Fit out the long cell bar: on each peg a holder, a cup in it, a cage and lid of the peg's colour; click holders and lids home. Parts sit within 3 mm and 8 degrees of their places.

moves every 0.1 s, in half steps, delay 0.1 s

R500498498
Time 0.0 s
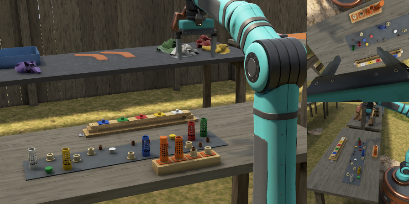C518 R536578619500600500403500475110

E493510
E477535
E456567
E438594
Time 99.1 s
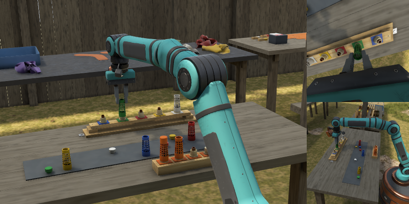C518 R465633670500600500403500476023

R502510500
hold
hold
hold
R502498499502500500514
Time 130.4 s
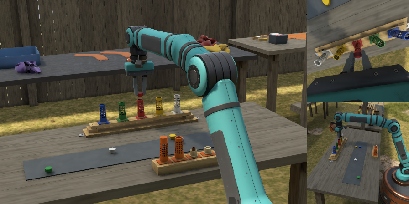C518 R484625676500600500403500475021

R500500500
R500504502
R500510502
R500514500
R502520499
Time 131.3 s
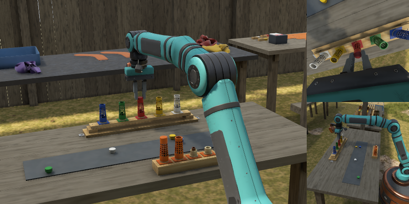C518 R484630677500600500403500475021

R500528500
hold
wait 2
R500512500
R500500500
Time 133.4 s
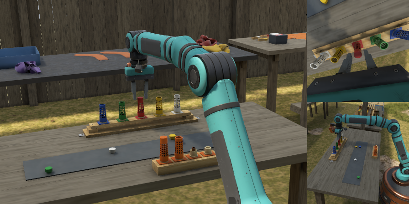C518 R484629676500600499403500475036

R571478409
R583516393
R587542388
R584562389
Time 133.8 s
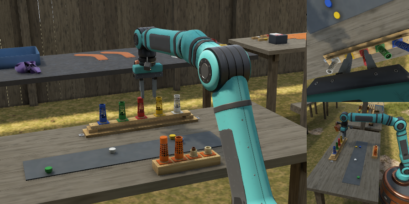C518 R494626663500600500403500475036

R581574393
R580584397
R577590402
R565590416
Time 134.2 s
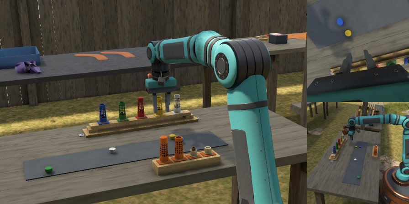C518 R507638647500600500403500475036

R550584432
R532560455
R519534476
hold
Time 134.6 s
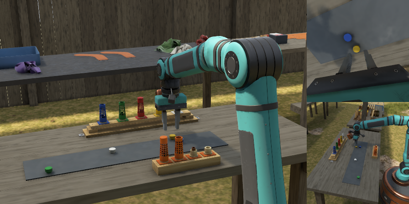C518 R514650637500600500403500475036

hold
hold
hold
R500512498
R500526498
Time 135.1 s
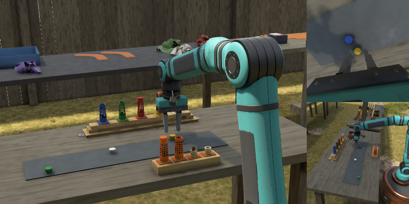C518 R515651637500600500403500475036

R500534498
R502530499
R502518499
R502508499502502500500
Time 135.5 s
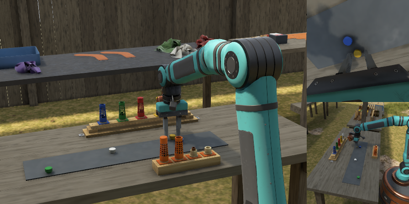C518 R515656637500600499403500475036

hold
R500498498502500500464
R500498498500500500500
hold
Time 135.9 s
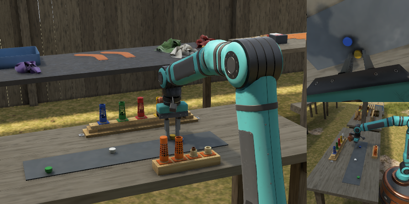C518 R515657637500600500403500476022

hold
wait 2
R496470517
R490442539
R483416566
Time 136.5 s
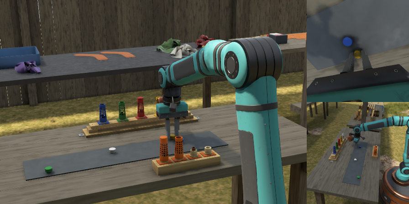C518 R515656637500600500403500476021

R479406583
R475404599
R473406607
R472408611
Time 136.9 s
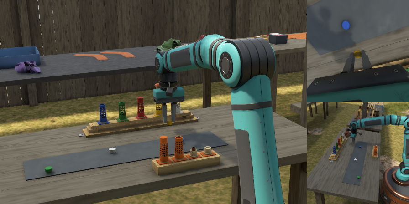C518 R512643648500600500403500476021

R471412614
R470420618
R470430618
R472454611
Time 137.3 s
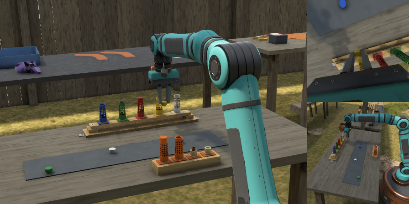C518 R507630666500600500403500476021

R477480593
R484496564
hold
hold
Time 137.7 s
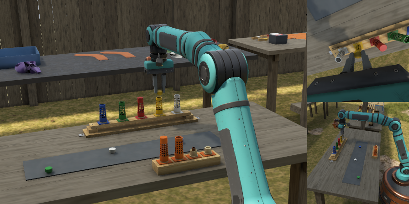C518 R503625681500600500403500476021

hold
hold
hold
hold
R500508500
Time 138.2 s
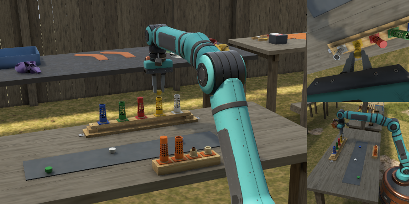C518 R503625683500600500403500476021

R500516500
R500526500
R500532500
R500536498
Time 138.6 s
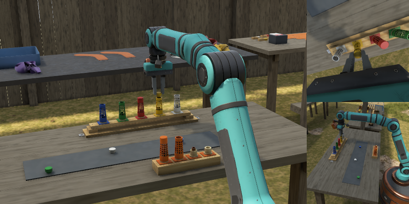C518 R503628683500600500403500476021

R500536498
R500528498
R500528500
hold
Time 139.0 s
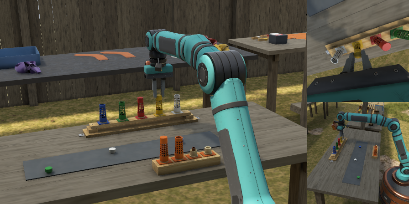C518 R503630683500600501403500476021

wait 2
R500512500
R500500500
R500498500
R500496498
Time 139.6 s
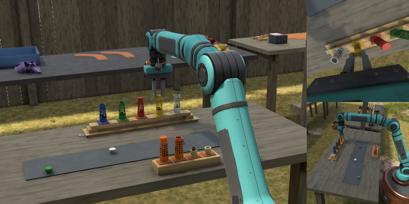C518 R503630683500600500403500476021

hold
hold
hold
hold
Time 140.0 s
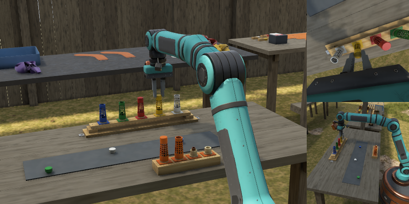C518 R503630683500600500403500476021

hold
hold
hold
R500496498500500500515
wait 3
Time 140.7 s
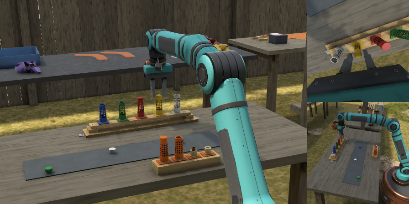C518 R503630683500600500403500476036

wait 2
R507476479
R515458456
R528460420
R537478394
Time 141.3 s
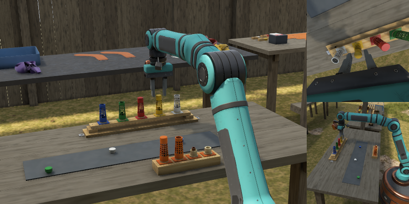C518 R503628681500600500403500476036

R541506378
R542526372
R542542372
R542550374
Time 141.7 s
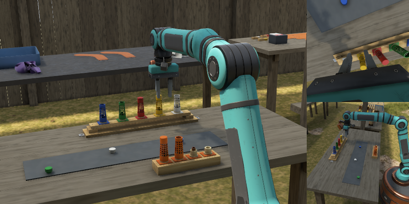C518 R509627665500600500403500476036

R541558376
R541562378
R540568382
R539572386
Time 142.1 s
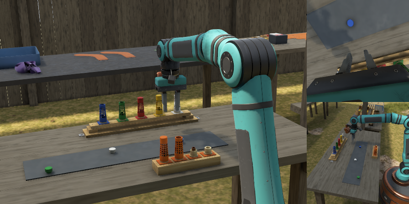C518 R515636646500600500403500476036

R533574401
R526570420
R518552447
hold
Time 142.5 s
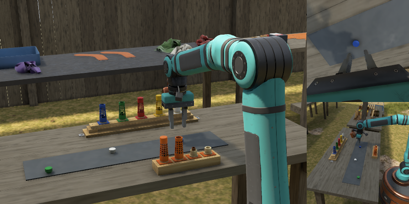C518 R520647631500600500403500476036

hold
hold
hold
hold
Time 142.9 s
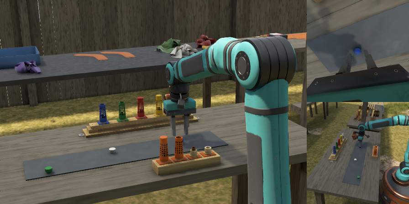C518 R521651627500600500403500476036

R500512498
R500526500
R500534500
R500530498
hold
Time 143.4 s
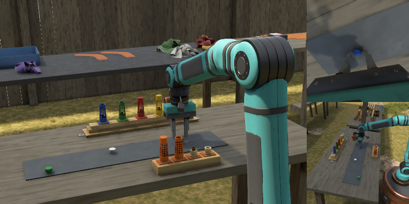C518 R521655627500600500403500476036

hold
R502502499
R502500500500500500464
hold
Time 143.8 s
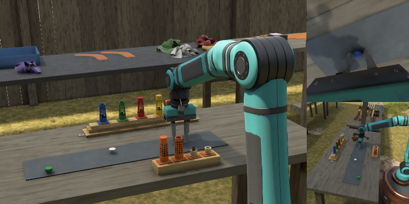C518 R521657627500600500403500476036

hold
R500498498
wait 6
R475476510
R447452524
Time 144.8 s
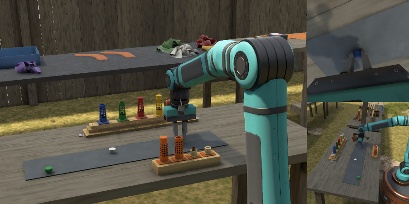C518 R522657627500600500403500476021

R414432540
R392426551
R379428556502500500500
R372432559
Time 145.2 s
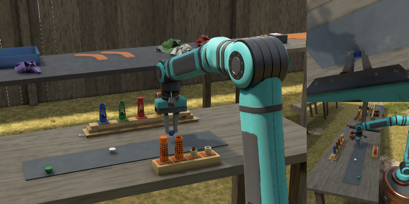C518 R511649632500600500403500476021

R368434560
R367436561
R367440563
R367442563
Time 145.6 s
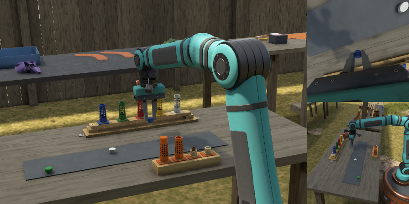C518 R492639642500600500403501476021

R366444563
R365446563
R365450563
R365456563
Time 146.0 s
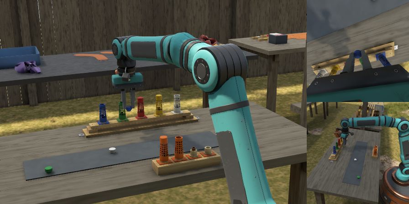C518 R471630651500600500403501476021

R376470558
R395486550
R430494534
R462498519
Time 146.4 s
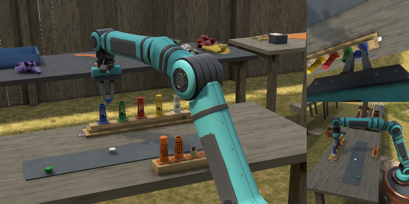C518 R451625661500600500403501476021

hold
hold
hold
R500498498
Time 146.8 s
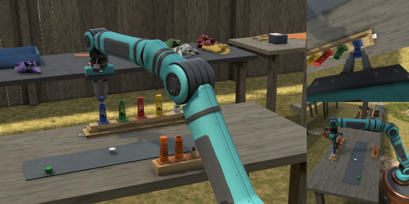C518 R446625663500600500403500476021

R502500499
R502506499
R504514501
R502524500
R502530499
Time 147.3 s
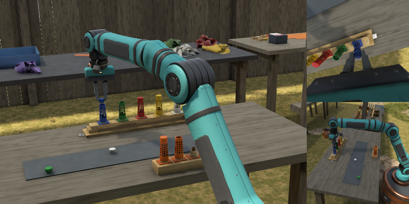C518 R446627663500600500403500476021

R502536499
R502536499
R502530499
R500530500
